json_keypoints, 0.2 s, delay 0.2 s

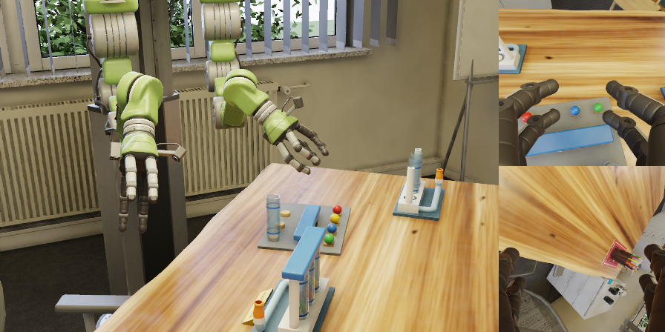R 556 -526 236, 50 -50 -71, 66 -30 68, 126, tips 18 -74 147, 18 74 147, -18 74 147, -18 -74 147. L 585 -16 203, 72 23 -65, 31 -95 0, 49, tips 18 32 147, 18 -32 147, -18 -32 147, -18 32 146. Base. Camera 1360 -1113 652, -63 70 -33, 75 66 -3
{"right": {"points": [495.7, -465.4, 320.5, 507.1, -503.5, 185.8, 604.2, -547.6, 285.7], "thumb": [18.5, -73.9, 146.7], "index": [18.4, 73.7, 146.7], "middle": [-18.4, 73.7, 146.7], "ring": [-18.4, -73.7, 146.7]}, "left": {"points": [498.2, -44.5, 281.2, 595.5, -49.0, 203.1, 574.3, 16.3, 203.2], "thumb": [18.4, 32.4, 146.6], "index": [18.4, -32.2, 146.5], "middle": [-18.4, -32.4, 146.7], "ring": [-18.4, 32.0, 146.3]}, "base": [0.0, 0.0, 0.000]}

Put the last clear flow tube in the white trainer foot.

{"right": {"points": [495.6, -465.4, 320.6, 507.1, -503.4, 185.9, 604.2, -547.5, 285.8], "thumb": [18.5, -73.8, 146.7], "index": [18.4, 73.6, 146.7], "middle": [-18.4, 73.6, 146.7], "ring": [-18.4, -73.6, 146.7]}, "left": {"points": [436.4, -102.0, 275.7, 530.9, -126.2, 197.9, 523.6, -58.2, 197.9], "thumb": [18.4, 32.5, 146.6], "index": [18.4, -31.6, 146.4], "middle": [-18.4, -31.9, 146.3], "ring": [-18.4, 32.0, 146.2]}}
